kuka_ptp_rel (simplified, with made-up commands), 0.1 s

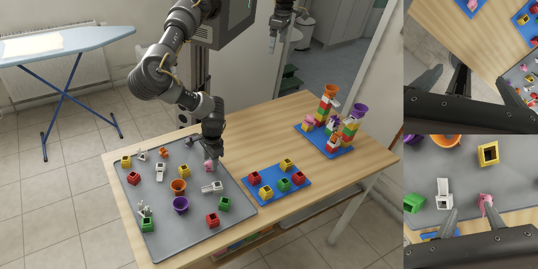R joints 55 78 -100 118 -52 -25 62, 280 -471 94, 0 0 -100, -86 51 0, 54. L joints 122 -4 -97 126 -63 21 -137, 317 -12 412, 0 0 -100, 0 -100 0, 110. Torso joints 917. Base. Camera 657 -1144 953, -39 62 -68, 85 53 1

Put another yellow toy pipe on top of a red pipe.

R: PTP_REL {A1 -2.61, A2 2.45, A3 -1.09, A4 0.13, A5 4.45, A6 -0.11, A7 -3.67}
